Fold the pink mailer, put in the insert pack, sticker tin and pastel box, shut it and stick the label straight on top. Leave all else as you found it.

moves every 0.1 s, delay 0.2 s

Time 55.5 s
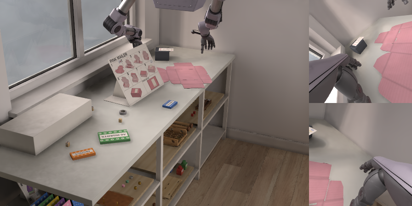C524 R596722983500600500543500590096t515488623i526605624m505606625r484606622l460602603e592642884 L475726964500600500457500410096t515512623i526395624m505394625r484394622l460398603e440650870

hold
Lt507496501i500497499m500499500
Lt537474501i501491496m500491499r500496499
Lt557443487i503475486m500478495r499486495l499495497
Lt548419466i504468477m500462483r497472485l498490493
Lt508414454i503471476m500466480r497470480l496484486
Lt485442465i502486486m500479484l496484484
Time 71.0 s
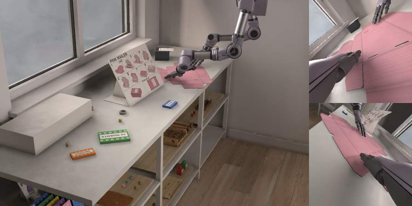C524 R591763997496600498417496444032t556604574i531645595m505658596r480647595l456620588e684691989 L543763906498600503541504409033t556397574i531355595m505342596r480353595l455377584e628692880

R528507514503495495500i499496505r500496505 L518508519m500509511
R531507517502494495500i500496504 L522508520495502496500i500503503m500510511
R532507518502494494500i499496505m500491512r501495505 L525509519i500502503m500511511
R531506520503493494500m500490513r501495506 L527509518494503496500i500503503m500511511
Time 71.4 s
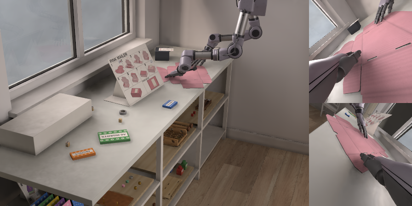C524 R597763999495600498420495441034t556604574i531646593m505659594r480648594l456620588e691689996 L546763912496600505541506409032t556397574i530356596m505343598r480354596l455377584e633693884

R531506523503492495500i499494508m500486516r501494507 L530509518i500502503m500512511r500501501
R529507526503491495500i499493508m500484518r501495506 L534510516494503496500m500512511r500501501
R525507527503490495500m500483518r501494507 L536510512494503496500m500511509
R519508526503490494500i499493508r501494507 L535509506494504496500i500502502m500509508
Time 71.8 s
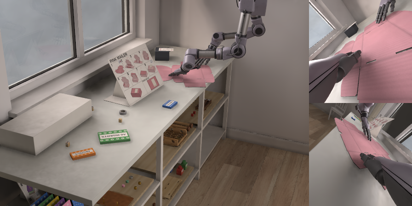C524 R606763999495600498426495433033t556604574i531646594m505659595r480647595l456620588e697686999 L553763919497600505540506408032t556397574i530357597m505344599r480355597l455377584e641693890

R514508525503491494500m500483518 L534509502i500501501m500510510
R509509521503492494500i499494507 L530508498i500502502m500510511
R505509516504493494500m500483517r501495506 L525508495i500504504m500511512
R505509511i499494507m500481518 L518508495495503496500m500512513r500502502
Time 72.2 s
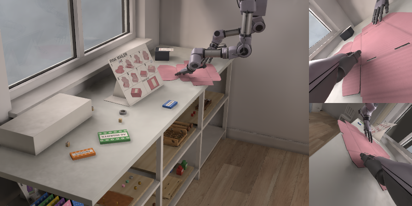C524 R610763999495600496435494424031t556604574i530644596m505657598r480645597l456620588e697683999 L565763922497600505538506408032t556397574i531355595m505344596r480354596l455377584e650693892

Ri499493507m500480519 Li499505506m500513514r500503503
R507509504r501495504 Li499504505m500513515
Rm500480519r500496504 Li499505506r500503504
R507509505m500479519r501496504 L510508497m500514516r500503504
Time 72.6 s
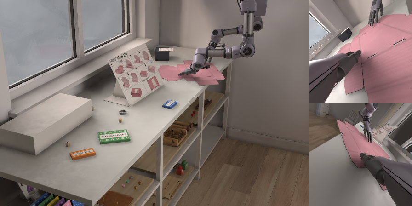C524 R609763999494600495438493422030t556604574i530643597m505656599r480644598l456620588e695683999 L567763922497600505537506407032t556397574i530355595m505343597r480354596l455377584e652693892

R505509509505498494500r501495505 L516508496494502497500i499505506m500515516r500504504
R502509514506496494500m500478520r501496504 L524509495494503497500i499505506m500514514
R499510517506496494500i499494506 L529509493494504497500m500515516r500504504
R494510517506495494500m500478520 L533510490494504496500
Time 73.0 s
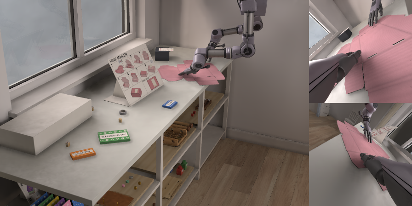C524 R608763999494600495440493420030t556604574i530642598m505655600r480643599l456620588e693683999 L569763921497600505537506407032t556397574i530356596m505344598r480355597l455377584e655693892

R488510516506495494500i499494506m500477520 L536510488494505496500i499505505m500515516r500504505
R482510514506495493500i499494506 L538509487494505496500m500517517
R477510509506495493500i499495506m500477520r500498503 L538509487494505496500r500504504
R471510505507494494500 L537509486494505496500i499505505m500517517
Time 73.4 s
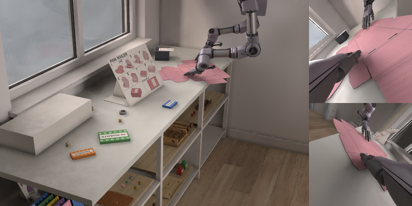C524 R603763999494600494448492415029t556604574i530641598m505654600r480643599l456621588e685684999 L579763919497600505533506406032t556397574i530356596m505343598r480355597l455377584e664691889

R467510499508495494500i499496505 L532510486494506497500m500518517
R464510495508496494500i500498503 L529510486493506497500m500518517r500503504
R464511491508497494500i500497503m500478519 L524509488493506496500i499505505m500519518r500502503
R464511488508497494500i500500501 L523509490493506496500m500520518r500503503
